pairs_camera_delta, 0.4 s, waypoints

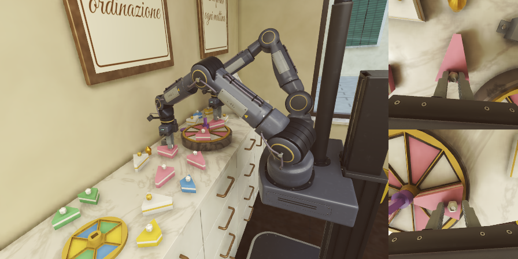R 137 -73 1210, 8 92 40, 58 -36 73, 35. L -116 78 1026, 8 92 38, 31 -39 87, 18. Base. Camera 516, -8 -92 -38

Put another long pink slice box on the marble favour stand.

R: position x=+107 y=-44 z=-50 rotation rx=-0.7 ry=-1.8 rz=-1.4 grip=+7 | L: position x=+93 y=-121 z=-7 rotation rx=-0.2 ry=+4.3 rz=+0.3 grip=-4 | base forward=+0 left=+0 turn_left=+0.0
